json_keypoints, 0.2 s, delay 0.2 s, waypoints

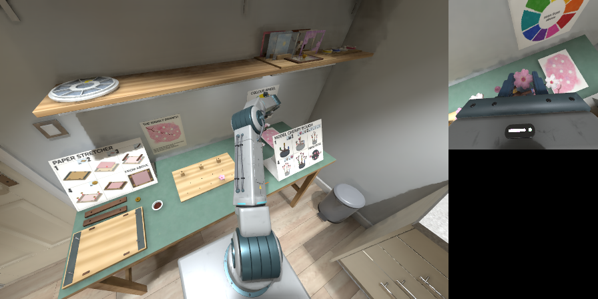R 717 -452 280, 64 -16 -75, -25 -97 -1, 37. Camera -1 117 812, 66 -29 -69, -41 -91 0
{"arm": {"points": [640.1, -433.2, 369.7, 724.3, -424.6, 279.9, 709.8, -479.8, 279.3]}}

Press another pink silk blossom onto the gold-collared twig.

{"arm": {"points": [640.7, -433.0, 369.6, 726.3, -417.6, 279.4, 708.2, -487.3, 279.2]}}
